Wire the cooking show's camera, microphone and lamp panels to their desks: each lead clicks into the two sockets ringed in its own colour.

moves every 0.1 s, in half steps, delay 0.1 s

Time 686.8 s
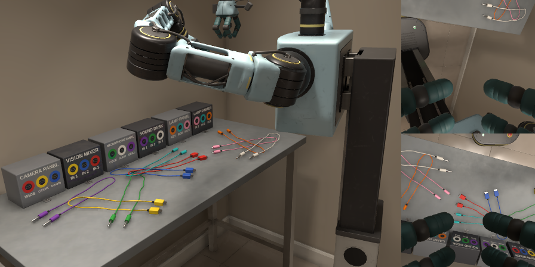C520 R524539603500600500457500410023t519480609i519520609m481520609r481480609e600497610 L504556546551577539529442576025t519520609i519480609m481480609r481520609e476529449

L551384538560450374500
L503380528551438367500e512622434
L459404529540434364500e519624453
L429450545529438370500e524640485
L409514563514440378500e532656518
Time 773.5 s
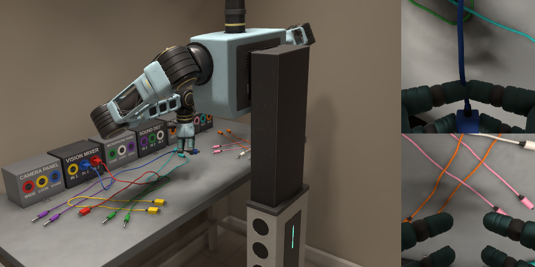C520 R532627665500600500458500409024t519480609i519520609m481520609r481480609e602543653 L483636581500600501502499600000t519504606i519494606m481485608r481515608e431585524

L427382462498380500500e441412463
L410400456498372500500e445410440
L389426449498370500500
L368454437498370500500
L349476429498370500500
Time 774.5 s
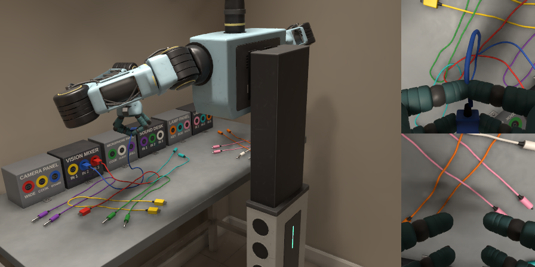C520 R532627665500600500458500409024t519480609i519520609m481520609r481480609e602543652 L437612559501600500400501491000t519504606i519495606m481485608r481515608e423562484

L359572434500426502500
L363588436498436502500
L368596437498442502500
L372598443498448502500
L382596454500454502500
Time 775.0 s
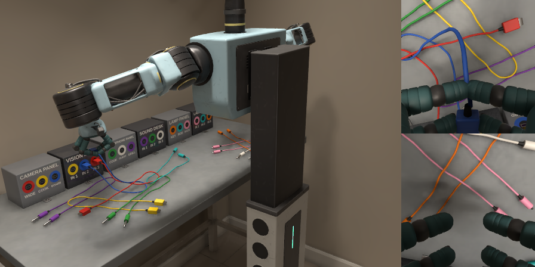C520 R532627665500600500458500409024t519480609i519520609m481520609r481480609e602543653 L408626547501600500419501441000t519504606i519495606m481485608r481515608e427560473

L398590474500466504500
L417582498500478504500
L439568513
L460552519
L478534515
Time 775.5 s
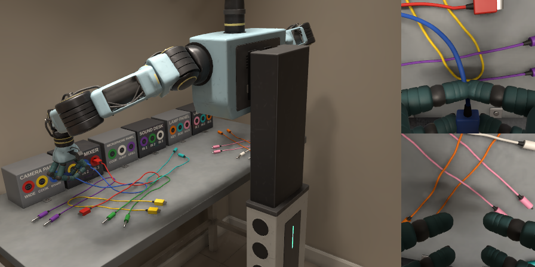C520 R532626665500600500458500409024t519480609i519520609m481520609r481480609e602543653 L388643542501600500435501424000t519504606i519495606m481485608r481515608e426567479

L489518509
hold
hold
hold
hold
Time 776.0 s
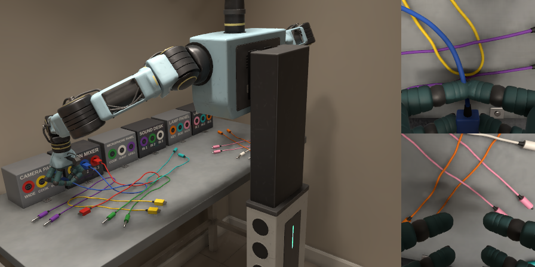C520 R532627665500600500458500409024t519480609i519520609m481520609r481480609e602543652 L385648544500600500435500424000t519504606i519495606m481485608r481515608e425569483

L495500505500498502500
L485500512
L474500521502498504500
L469500526502500504500
L469500526
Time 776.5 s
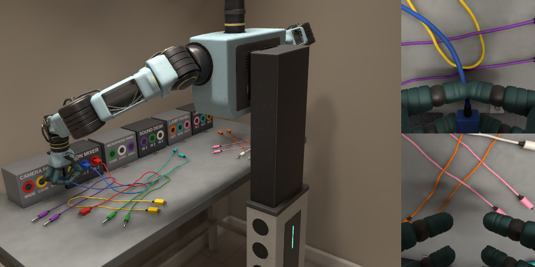C520 R532627665500600500458500409024t519480609i519520609m481520609r481480609e602543652 L382648546499600501436500423000t519504607i519495606m481485608r481515608e425570485

L473500523500500504500
L476498519
L480498517
L482498514
L484500514
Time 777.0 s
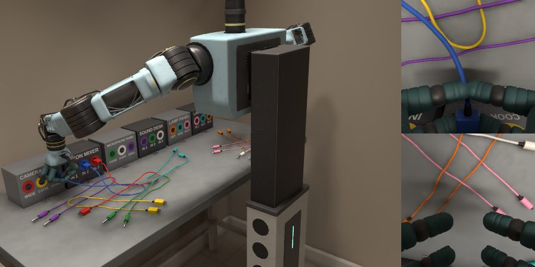C520 R532626664500600500458500409024t519480609i519520609m481520609r481480609e602543653 L377648550497600501436499423000t519504607i519495606m481485608r481515608e424572491

L484500514
hold
hold
hold
hold
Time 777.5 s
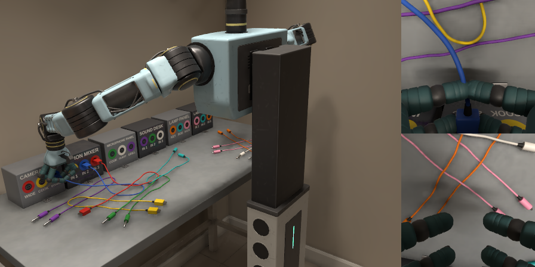C520 R533626664500600500458500409024t519480609i519520609m481520609r481480609e602543653 L376648551497600501436499423000t519504607i519495606m481485608r481515608e423572493

L498498502
L503498496i500519480
Lt500493493i500513488m500518486r500482485
Lt500506500i500498498m500506496r500495496
Lt500515502i500486502m500495501r500505501
Lt500517503i500483503m500494502r500506502
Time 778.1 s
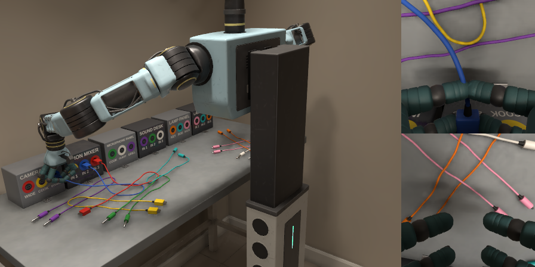C520 R532627665500600500458500409024t519480609i519520609m481520609r481480609e602543653 L376648551497600501436499423000t519506606i519494606m481485608r481515608e423572492

L500500500t500514502i500483503m500494501r500506501
Lt500506501i500491502r500505501
Lt500501500i500497500m500498500r500502500
L504498498i500501500m500500501
L505492495t500499500m500501500r500499500
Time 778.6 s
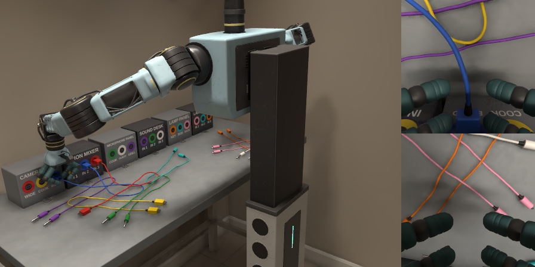C520 R532627665500600500458500409024t519480609i519520609m481520609r481480609e602543652 L376648551497600501436499423029t519522609i519477609m481478609r481522609e423572492

L507484493t500499500
L514468486
L526454481500500498500
L546446482500500496500
L568448494497500494500r500499500
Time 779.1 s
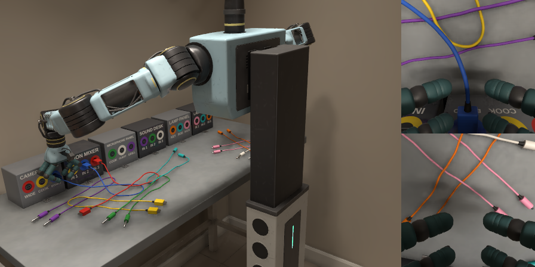C520 R532627665500600500458500409024t519480609i519520609m481520609r481480609e602543652 L378644550497600501436499423026t519521609i519479609m481479609r481521609e424570489

L593460519497502494500t500498499i500503499m500503498r500497498
L610476545t500499500i500500501m500501500r500499500e498496500
L623490572t500498499i500503499m500503499r500497499
L629498587500504498500t500500501i500500501m500500501r500500501
L632500595
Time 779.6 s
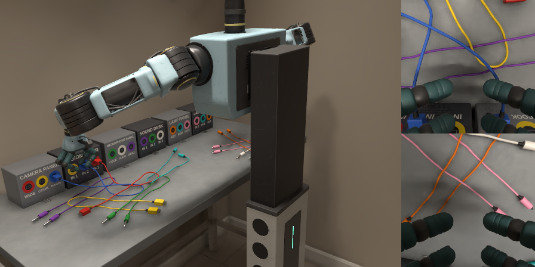C520 R532627665500600500458500409024t519480609i519520609m481520609r481480609e602543653 L396637554499600500436499423024t519520609i519480609m481480608r481520609e424568484

L632500597m500499501
L634502597500504498500r500501500
L634502597
L632502597
L632502597502504500500e515536605
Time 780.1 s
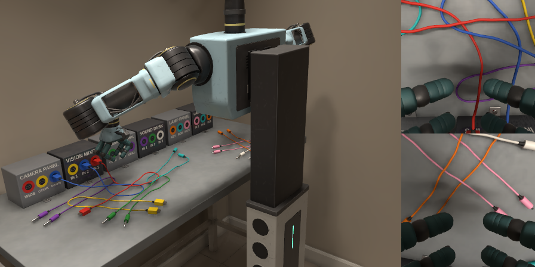C520 R532627665500600500458500409024t519480609i519520609m481520609r481480609e602543653 L422637574500600499434499425024t519520609i519480609m481480609r481520609e424575498

L632502597e523532610
L632502595502504500500e532530615
L625502590e540526612
L615502583
L590500564502502500500
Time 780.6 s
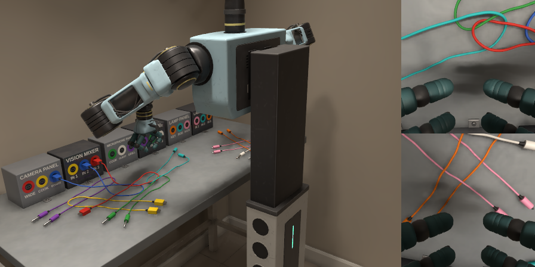C520 R532627665500600500458500409024t519480609i519520609m481520609r481480609e602543653 L448638594500600499432499426024t519520609i519480609m481480609r481520609e429582521

L564500545
L535498524
hold
hold
hold
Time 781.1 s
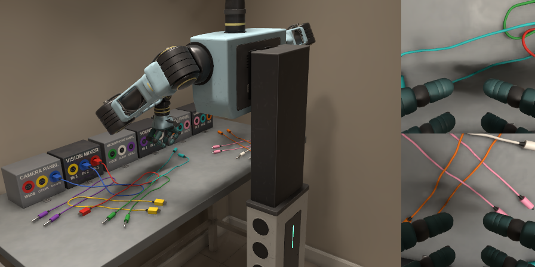C520 R532627665500600500458500409024t519480609i519520609m481520609r481480609e602543653 L461638604499600500432499427024t519520609i519480609m481480609r481520609e434584532

hold
L502500496
B500497500
B500487500
B500473500
B500460500
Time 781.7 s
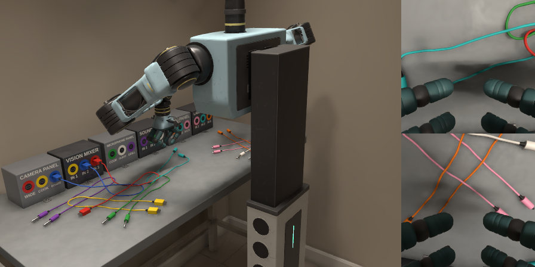C520 R533626666500600500458500409024t519480609i519520609m481520609r481480609e603543654 L462638605500600500432500427024t519520609i519480609m481480609r481520609e435584534

B501452500
B501451500
B500456500
B500465500
B500478500
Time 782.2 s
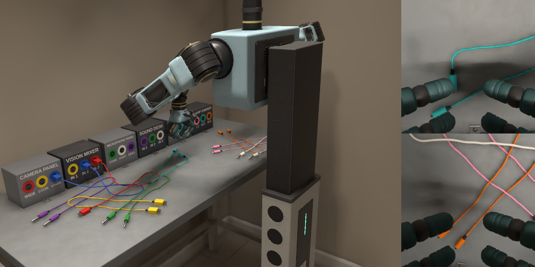C520 R549627685500600499458499409024t519480609i519520609m481520609r481480609e618543671 L478638624499600500432499427024t519520609i519480609m481480609r481520609e450584551

hold
hold
hold
hold
hold
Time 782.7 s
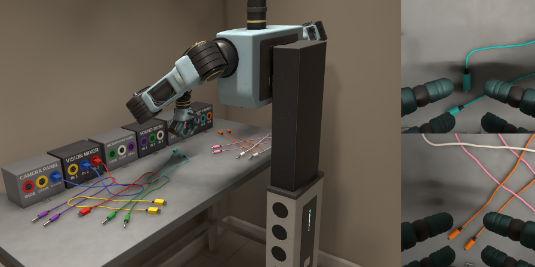C520 R551626687500600500458500409024t519480609i519520609m481520609r481480609e621543676 L480638626500600500432500427024t519520609i519480609m481480609r481520609e453584555

hold
hold
hold
hold
R500498496 L498514496
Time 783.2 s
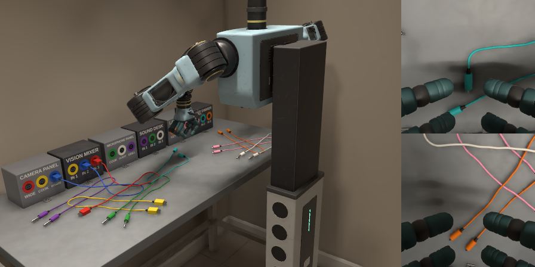C520 R551627688500600500458500409024t519480609i519520609m481520609r481480609e621543676 L481638627500600500432500427024t519520609i519480609m481480609r481520609e453584555

L500532500
L498560502
L498582500
L498594498
L498594498
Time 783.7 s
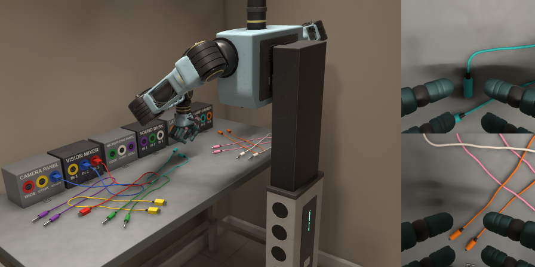C520 R551627688500600500458500409024t519480609i519520609m481520609r481480609e621543675 L480646627500600500432500427024t519520609i519480609m481480609r481520609e455587555

L500582496
L500566498t500495500i500505500m500505500r500495500
L502544498
L500526498t500495500i500505500m500505500r500495500
L500514496t500495500i500505500m500505500r500495500
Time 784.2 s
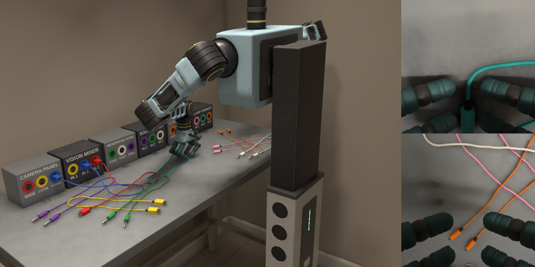C520 R551627688500600500458500409024t519480609i519520609m481520609r481480609e621543675 L480662628500600500432500427018t519517609i519483609m481483609r481517609e459591556

Lt500495500i500505500m500505500r500495500
Lt500495500i500505500m500505500r500495500
Lt500495500i500505500m500499500r500501500
Lt500495500i500505500m500499500r500501500
Lt500495500i500505500
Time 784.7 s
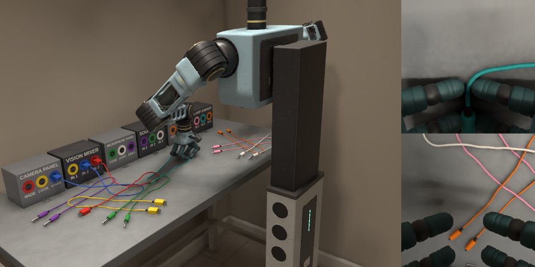C520 R551627688500600500458500409024t519480609i519520609m481520609r481480609e621543676 L480663628500600500432500427004t519510609i519490609m481487609r481513609e460592555

Lt500495500i500505500
Lt500497498i500505497m500505497r500495497
L500504498500498500500t500491492i500514488m500516489r500484489
Lt500486486i500521478m500523479r500477479
Lt500485485i500522476m500523477r500477477
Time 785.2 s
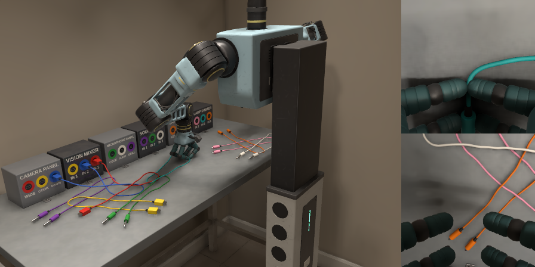C520 R551627688500600500458500409024t519480609i519520609m481520609r481480609e621543676 L480664628500600500432500427000t519507609i519492609m481488608r481513608e460592556

Li500521478
L500500496
L500496496
L500488496
L500470496t500487488
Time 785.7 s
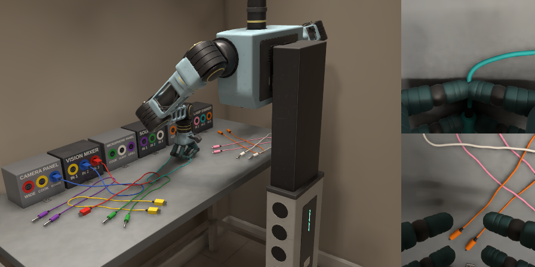C520 R551627688500600500458500409024t519480609i519520609m481520609r481480609e621543676 L480664628500600500432500427000t519505607i519495607m481489608r481512608e460592555

L499448494500498500500
L498424482500492500500
L494406466500484500500
L487388445500472500500
L481376424500460498500e452470437
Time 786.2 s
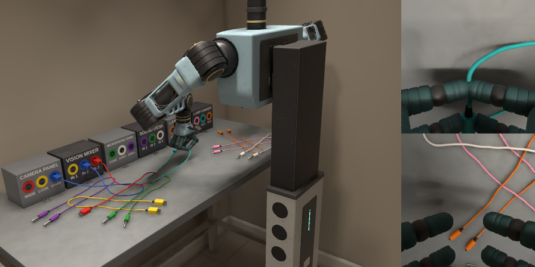C520 R551627688500600500458500409024t519480609i519520609m481520609r481480609e621543675 L479651625500600501436500423000t519505607i519495607m481489608r481512608e456589553

L477370408500450498500
L474368398498444498500
L467374391498444500500e457458412
L456388384496444500500e454440401
L441406376496442500500e462432382
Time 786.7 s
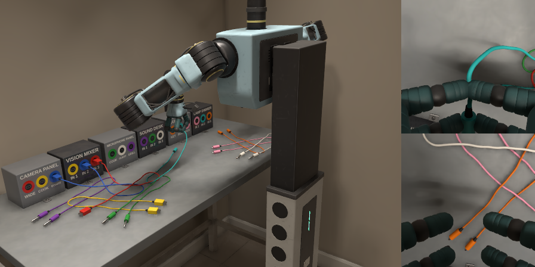C520 R551627688500600500458500409024t519480609i519520609m481520609r481480609e621543675 L474625606500600501466501406000t519505607i519495607m481489608r481512608e447583537

L428424368498442498500
L419438361498442498500
L413446357498442498500
L411452358496442500500
L409458358496442500500
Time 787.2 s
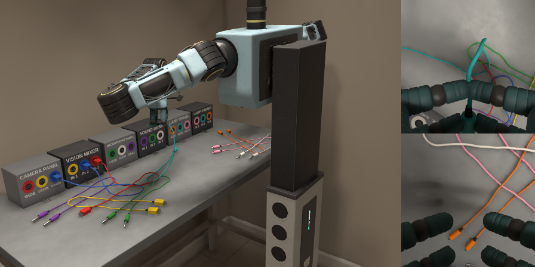C520 R551627688500600500458500409024t519480609i519520609m481520609r481480609e621543676 L459611580501600501505501400000t519505607i519495607m481489608r481512608e443569509

L409472360498444500500
L407494364498444500500
L406516368498446500500
L402538371498446500500
L400554373498446502500
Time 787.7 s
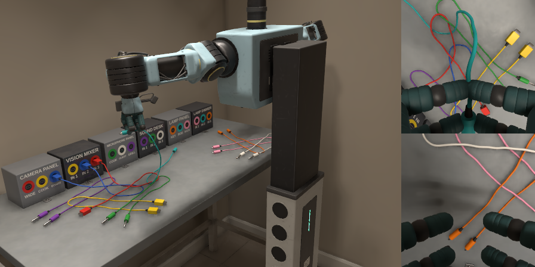C520 R551627688500600500458500409024t519480609i519520609m481520609r481480609e621543676 L441609553501600501543500410000t519505607i519495607m481489608r481512608e457544481

L400562373498448502500
L402564373498448502500
L403566375500450502500
L409572382500454502500
L419580393498464502500
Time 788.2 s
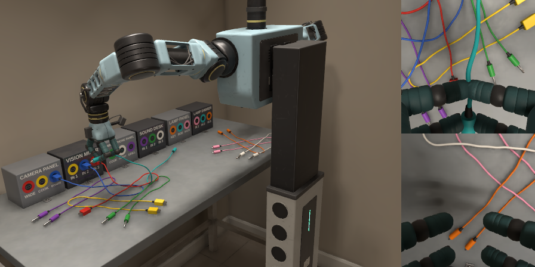C520 R551627688500600500458500409024t519480609i519520609m481520609r481480609e621543676 L420622528501600501573500431000t519505607i519495607m481489608r481512608e465533475

L432590405498474502500
L442600420
L454608431
L459610440i500519479
L468610451
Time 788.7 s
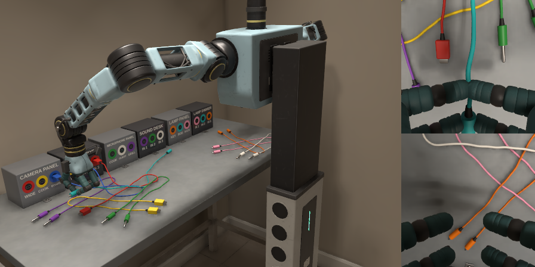C520 R551627688500600500458500409024t519480609i519520609m481520609r481480609e621543676 L407640510501600501582500443000t519505607i519495607m481489608r481512608e461539477

L478604464
L487594479
L497578490
L502556500
L504536502
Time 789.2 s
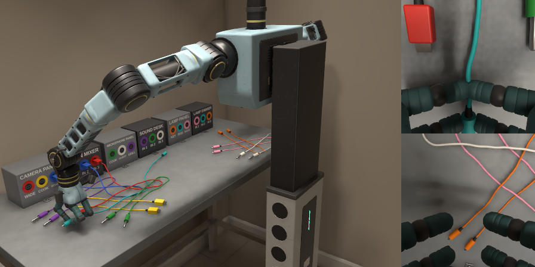C520 R551627688500600500458500409024t519480609i519520609m481520609r481480609e621543676 L402660503500600500582500443000t519505607i519495607m481489608r481512608e456552482

L502518502
hold
hold
hold
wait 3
L504500502
